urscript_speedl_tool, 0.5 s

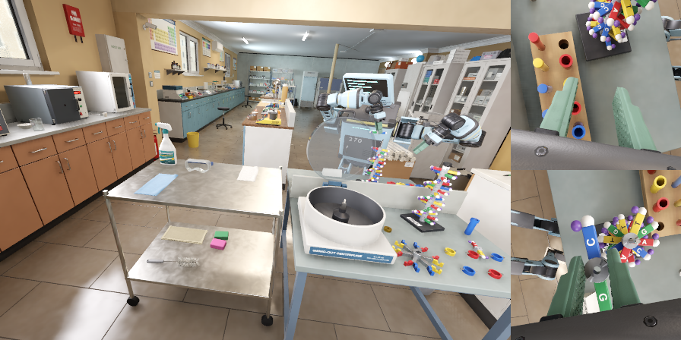R 782 257 1302, 38 93 -2, -8 1 -100, 23. L 933 327 1150, -43 87 25, 48 -1 88, 36. Base. Camera 618, 2 40 92, 100 -6 0

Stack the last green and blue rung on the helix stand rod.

speedl(in_tool([0.013, 0.006, 0.002, 0.02, 0.01, -0.05]), a=5) # right
rq_move(255) # right
speedl(in_tool([0.000, 0.000, 0.000, 0.00, 0.00, 0.00]), a=5) # left
rq_move(171) # left
set_base([0.000, 0.000, 0.000])
